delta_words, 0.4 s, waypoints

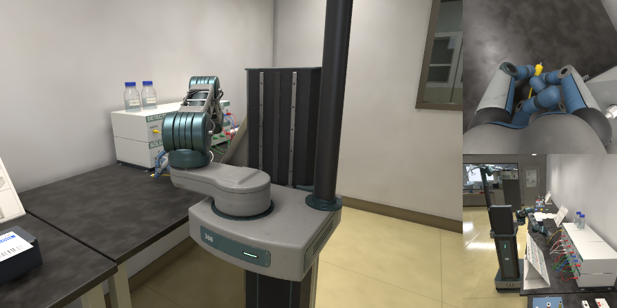R -309 421 1139, -67 71 -19, 1 27 96, 0, tips 0 -25 160, 7 0 150, 0 -12 139, 23 0 98. Base. Camera 1250, -1 29 96, 100 2 0

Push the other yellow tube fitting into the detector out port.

R right 18 up 160 away 36 cw 15t500529485i485500489m500506505r500500500 B500500500
